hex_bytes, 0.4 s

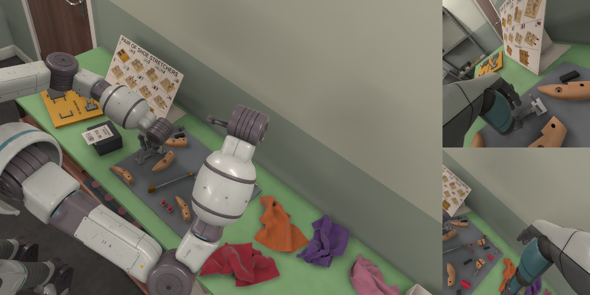R 178 844 755, 0 100 0, 46 0 89, 119, tips 21 -14 152, 30 130 154, 6 130 155. L -156 1253 1088, 0 100 -1, 63 -1 -78, 25, tips 22 -35 153, 34 -81 154, 9 -80 154. Base. Camera 1303, 9 74 67, 99 -13 0

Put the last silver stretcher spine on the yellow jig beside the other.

8008008008008008000008008008008008008008008008008057FF875800800800CAD800800800800800800800800800800800800
